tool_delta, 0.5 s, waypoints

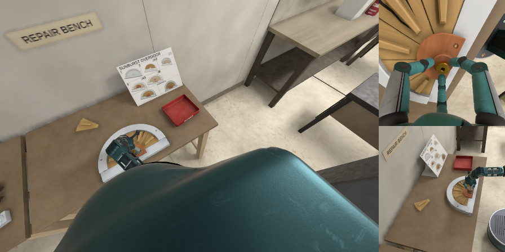R -345 808 278, 0 100 0, 35 0 -94, 39, tips 0 -27 152, 24 14 152, -24 14 152. Base. Head -37 61. Camera 1719, 0 87 49, 100 0 0

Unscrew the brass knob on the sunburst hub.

R500502501500500549507t500497501i503502501m497502501 B500500500
